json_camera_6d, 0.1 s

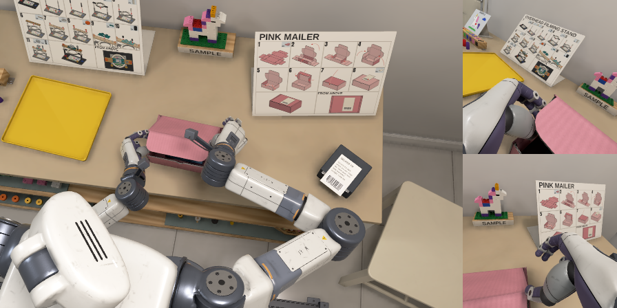R -33 -58 1238, -30 -2 95, 65 -74 19, 53, tips 15 13 124, 24 81 125, 6 81 125, -10 40 66, -21 39 59. L -250 -53 1326, 49 -46 74, 76 64 -11, 0, tips 17 -38 124, 25 -56 126, 6 -51 123, -10 -43 56, -22 -41 51. Base. Camera 1330, 0 -35 -94
{"right": {"position": [-0.033, -0.058, 1.238], "rotation": [-0.700, -0.674, -0.237, 0.648, -0.738, 0.186], "gripper": 0.053, "thumb": [0.015, 0.013, 0.124], "index": [0.024, 0.081, 0.125], "middle": [0.006, 0.081, 0.125], "ring": [-0.010, 0.040, 0.066], "little": [-0.021, 0.039, 0.059]}, "left": {"position": [-0.250, -0.053, 1.326], "rotation": [0.422, -0.619, -0.662, 0.764, 0.636, -0.108], "gripper": 0.000, "thumb": [0.017, -0.038, 0.124], "index": [0.025, -0.056, 0.126], "middle": [0.006, -0.051, 0.123], "ring": [-0.010, -0.043, 0.056], "little": [-0.022, -0.041, 0.051]}, "base": [0.000, 0.000, 0.000]}

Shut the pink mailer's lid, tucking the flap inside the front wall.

{"right": {"position": [-0.060, -0.058, 1.238], "rotation": [-0.790, -0.594, -0.152, 0.547, -0.795, 0.263], "gripper": 0.053, "thumb": [0.015, 0.014, 0.124], "index": [0.024, 0.082, 0.125], "middle": [0.006, 0.081, 0.125], "ring": [-0.010, 0.040, 0.066], "little": [-0.021, 0.039, 0.060]}, "left": {"position": [-0.249, -0.052, 1.329], "rotation": [0.430, -0.620, -0.657, 0.757, 0.644, -0.112], "gripper": 0.000, "thumb": [0.014, -0.050, 0.120], "index": [0.021, -0.042, 0.121], "middle": [0.005, -0.048, 0.122], "ring": [-0.011, -0.042, 0.056], "little": [-0.021, -0.041, 0.051]}, "base": [0.000, 0.000, 0.000]}
